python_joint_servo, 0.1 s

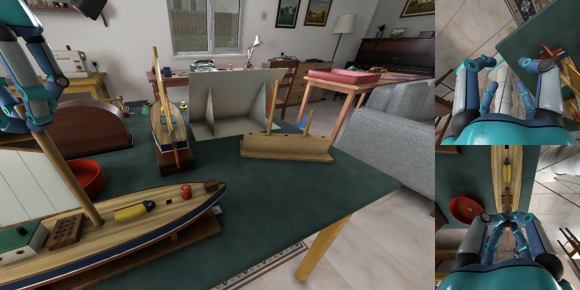R joints 92 15 -70 86 91 -92 -41, 390 59 270, 0 3 -100, -64 77 3, 4, tips 0 -9 121, 9 0 122, 0 9 122, -9 0 122. L joints 56 82 -72 132 -103 73 69, 320 330 147, 1 0 -100, 100 8 1, 53, tips 0 33 123, 33 0 123, 0 -34 123, -33 0 123. Torso joints 482. Base. Head -28 32. Camera 154 -42 338, 75 -40 -53, -47 -88 0
right.servo_j([1.612, 0.266, -1.213, 1.495, 1.588, -1.599, -0.724])
right.gripper.move(0.004)
right.move_thumb(0.000, -0.009, 0.121)
right.move_index(0.009, 0.000, 0.122)
right.move_middle(0.000, 0.009, 0.122)
right.move_ring(-0.009, 0.000, 0.122)
left.servo_j([0.975, 1.439, -1.265, 2.305, -1.797, 1.272, 1.198])
left.gripper.move(0.053)
left.move_thumb(0.000, 0.033, 0.123)
left.move_index(0.033, 0.000, 0.123)
left.move_middle(0.000, -0.034, 0.123)
left.move_ring(-0.033, 0.000, 0.123)
torso.move(0.482)
base.move(0.000, 0.000, 0.000)
head.move(-0.487, 0.558)

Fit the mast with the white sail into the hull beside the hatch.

right.servo_j([1.591, 0.259, -1.233, 1.486, 1.573, -1.586, -0.732])
right.gripper.move(0.000)
right.move_thumb(0.000, 0.019, 0.098)
right.move_index(-0.029, 0.001, 0.081)
right.move_middle(0.000, -0.030, 0.081)
right.move_ring(0.030, 0.001, 0.081)
left.servo_j([0.976, 1.438, -1.264, 2.300, -1.792, 1.273, 1.193])
left.move_middle(0.000, -0.034, 0.124)
